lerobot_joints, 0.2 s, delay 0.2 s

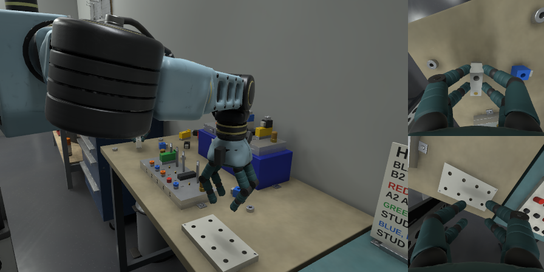R joints 93 108 -104 133 -99 82 -81, 296 -403 991, 0 0 -100, 27 -96 0, 32, tips 19 -24 131, 19 24 131, -19 24 131, -19 -24 131. L joints 86 58 -110 95 -94 66 12, 477 302 905, 0 0 -100, 90 -44 0, 16, tips 19 17 130, 19 -15 130, -19 -16 131, -19 16 131. Torso joints 780. Base. Camera -93 -752 1288, 64 71 -30, 74 -67 2
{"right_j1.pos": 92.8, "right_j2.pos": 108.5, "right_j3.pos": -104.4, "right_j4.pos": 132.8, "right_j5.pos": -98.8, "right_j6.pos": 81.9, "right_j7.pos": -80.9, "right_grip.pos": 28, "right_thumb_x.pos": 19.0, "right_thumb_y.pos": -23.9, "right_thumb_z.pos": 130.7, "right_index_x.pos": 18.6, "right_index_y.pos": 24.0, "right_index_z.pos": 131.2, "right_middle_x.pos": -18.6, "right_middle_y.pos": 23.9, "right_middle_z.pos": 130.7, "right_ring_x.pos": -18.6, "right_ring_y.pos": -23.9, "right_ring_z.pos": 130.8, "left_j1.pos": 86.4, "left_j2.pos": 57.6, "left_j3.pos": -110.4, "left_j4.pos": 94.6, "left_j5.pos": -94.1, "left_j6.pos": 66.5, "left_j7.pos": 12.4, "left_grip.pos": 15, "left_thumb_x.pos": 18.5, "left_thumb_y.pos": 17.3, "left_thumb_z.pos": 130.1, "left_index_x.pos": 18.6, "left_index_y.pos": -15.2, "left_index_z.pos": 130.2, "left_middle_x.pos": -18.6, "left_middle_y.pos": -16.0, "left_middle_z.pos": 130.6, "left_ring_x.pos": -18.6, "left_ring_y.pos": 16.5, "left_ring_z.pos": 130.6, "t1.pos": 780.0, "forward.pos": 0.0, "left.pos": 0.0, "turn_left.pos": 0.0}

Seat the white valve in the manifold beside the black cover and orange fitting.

{"right_j1.pos": 92.8, "right_j2.pos": 108.5, "right_j3.pos": -104.5, "right_j4.pos": 132.7, "right_j5.pos": -98.8, "right_j6.pos": 81.7, "right_j7.pos": -80.9, "right_grip.pos": 28, "right_thumb_x.pos": 19.0, "right_thumb_y.pos": -24.0, "right_thumb_z.pos": 130.6, "right_index_x.pos": 18.6, "right_index_y.pos": 23.6, "right_index_z.pos": 131.1, "right_middle_x.pos": -18.6, "right_middle_y.pos": 23.5, "right_middle_z.pos": 130.6, "right_ring_x.pos": -18.6, "right_ring_y.pos": -24.0, "right_ring_z.pos": 130.8, "left_j1.pos": 91.0, "left_j2.pos": 46.6, "left_j3.pos": -107.0, "left_j4.pos": 103.1, "left_j5.pos": -93.2, "left_j6.pos": 73.9, "left_j7.pos": 7.4, "left_grip.pos": 1, "left_thumb_x.pos": 18.5, "left_thumb_y.pos": 4.9, "left_thumb_z.pos": 125.6, "left_index_x.pos": 18.6, "left_index_y.pos": 4.3, "left_index_z.pos": 121.9, "left_middle_x.pos": -18.6, "left_middle_y.pos": 4.7, "left_middle_z.pos": 121.2, "left_ring_x.pos": -18.6, "left_ring_y.pos": -4.5, "left_ring_z.pos": 121.1, "t1.pos": 780.7, "forward.pos": 0.0, "left.pos": -0.1, "turn_left.pos": 0.0}
